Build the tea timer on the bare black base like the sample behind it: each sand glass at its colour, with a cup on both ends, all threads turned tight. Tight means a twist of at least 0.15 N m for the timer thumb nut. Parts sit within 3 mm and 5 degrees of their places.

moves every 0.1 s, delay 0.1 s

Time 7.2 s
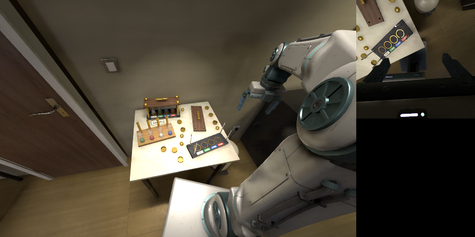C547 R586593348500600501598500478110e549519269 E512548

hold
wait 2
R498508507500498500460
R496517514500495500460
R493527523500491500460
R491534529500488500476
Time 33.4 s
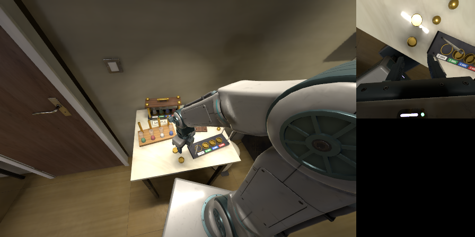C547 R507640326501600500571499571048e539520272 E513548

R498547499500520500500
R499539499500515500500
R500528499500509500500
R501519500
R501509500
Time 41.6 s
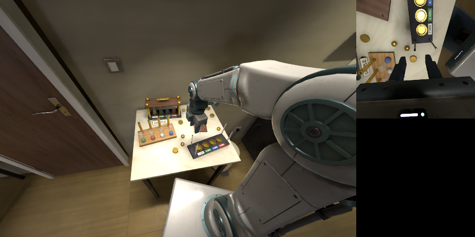C547 R519620345500600501537500407040e541520271 E513548

R447515514
R448517513
R448517513
R448517514
R448517514
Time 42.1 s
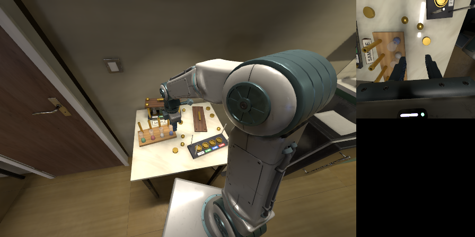C547 R491627352501600500537500407040e531524287 E513548

R448518513500501501500
R450519512
R457519511
R465519509
R479517506
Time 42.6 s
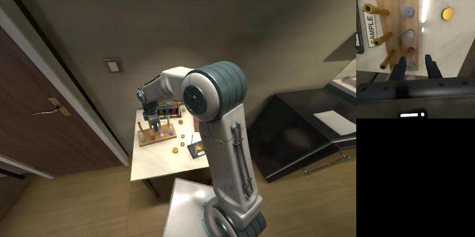C547 R464637359500600499536499407040e514536303 E513548

R490514503
R498508501
hold
hold
R500499500
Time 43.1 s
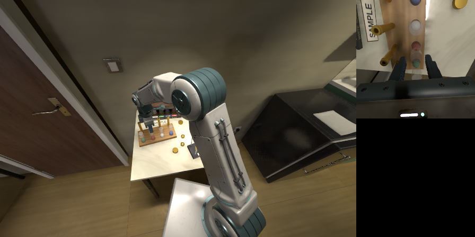C547 R459642360500600500536500407040e512539305 E513548

R500500500
R499504499
R499508499
R499513499
R500517499
R500517499
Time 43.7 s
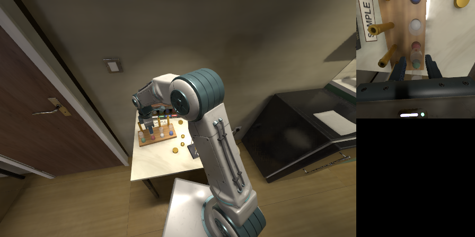C547 R459646360500600500536500407040e510540307 E513548

R500514499
R500508500
R500505500
hold
hold
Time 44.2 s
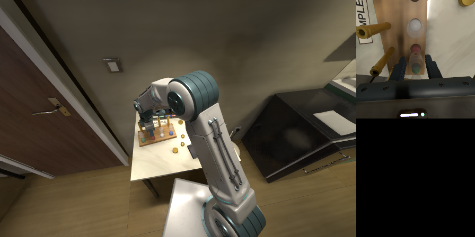C547 R459651360500600500536500407040e509542308 E513548

R501499500500500500486
hold
R500500500
hold
hold
hold
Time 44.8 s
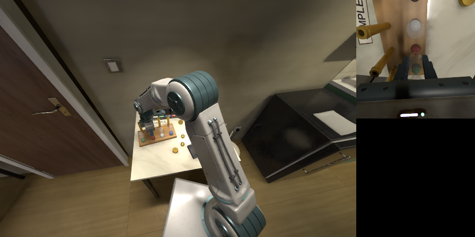C547 R459651360500600500536500407027e509542308 E513548

R500490500
R500478500
R501464500
R504456500
R509451500
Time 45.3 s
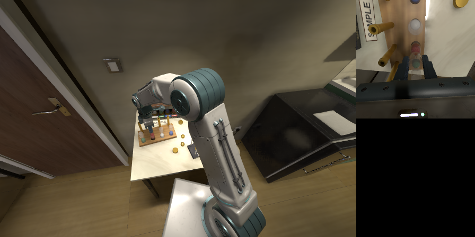C547 R459641360500600500536500407027e511539305 E513548

R516449499
R528455499
R540465498
R549481498
R553494498
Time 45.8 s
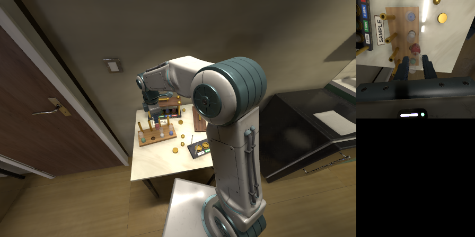C547 R473619359499600500536500407027e522530295 E513548

R556504498
R556507498
R556508497
R555508497
R555508497
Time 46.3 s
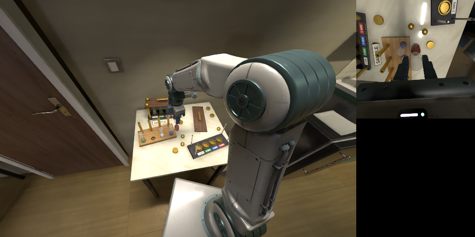C547 R504622358499600500536500407027e535523286 E513548

R555508497
R556508498
R555509498
R555508497
R555508497
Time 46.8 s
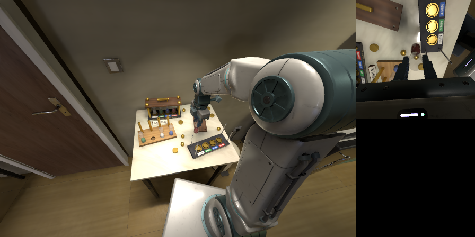C547 R533626357500600500536500407027e542522282 E513548

R555509498
R555511498
R554514498
R550518497
R538523498
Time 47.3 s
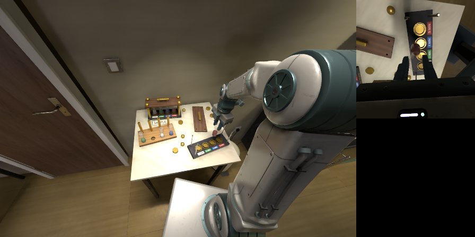C547 R561633356500600500536500407027e548523286 E513548

R524526498
R511521499
R503514500
R500506500
R499502500
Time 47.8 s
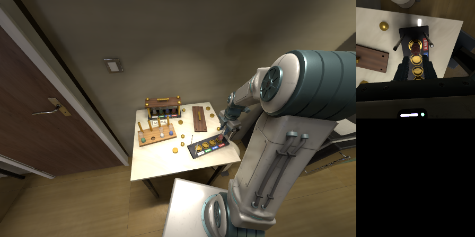C547 R567642355500600500536500407027e550525292 E513548

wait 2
R500500500
hold
R500502500500499501500
R500503501
R500505501501500501500
R500505501
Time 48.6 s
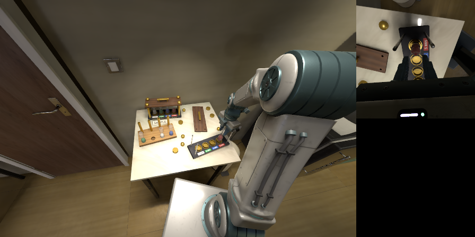C547 R567643355499600500537500407027e550526293 E513548

R500505499
R500505500
R500505500
R500505500
hold
